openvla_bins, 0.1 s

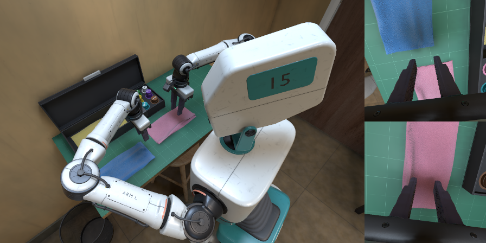R -27 -57 1037, -10 62 78, -67 -62 41, 34. L -171 58 952, 4 53 85, -67 -62 42, 34. Base. Camera 1646, -2 -61 -79

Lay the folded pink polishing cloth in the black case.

140 129 133 127 130 129 68 141 129 132 127 128 129 69 128 128 128
